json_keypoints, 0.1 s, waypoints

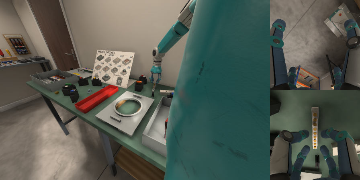R 315 -734 66, 1 1 -100, -84 54 0, 34, tips 0 -24 123, 24 0 123, 0 24 123, -24 0 123. L 494 217 447, 0 0 -100, 0 -100 0, 126, tips 0 73 123, 73 0 123, 0 -73 123, -73 0 123. Base. Head -60 30. Camera 122 -79 368, 43 -75 -50, -87 -50 0
{"right": {"points": [314.3, -735.2, 186.3, 338.2, -749.1, 66.4, 292.5, -719.5, 66.2], "thumb": [0.0, -24.0, 123.4], "index": [23.9, 0.0, 123.2], "middle": [0.0, 23.9, 123.4], "ring": [-23.6, 0.0, 122.9]}, "left": {"points": [494.2, 217.5, 566.8, 494.0, 144.4, 446.8, 494.0, 290.5, 446.7], "thumb": [0.0, 72.7, 123.1], "index": [72.8, 0.0, 123.1], "middle": [0.0, -72.8, 123.1], "ring": [-72.8, 0.0, 123.1]}, "base": [0.0, 0.0, 0.000], "head": [-1.047, 0.523]}

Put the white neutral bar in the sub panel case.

{"right": {"points": [313.7, -734.0, 184.7, 337.8, -748.3, 64.9, 292.2, -718.8, 64.5], "index": [23.3, 0.0, 122.4], "middle": [0.0, 24.0, 123.3], "ring": [-22.9, 0.0, 122.5]}, "left": {"points": [493.4, 217.6, 567.0, 493.3, 144.5, 447.1, 493.2, 290.6, 447.0]}, "base": [-0.6, 0.0, 0.001], "head": [-1.034, 0.522]}
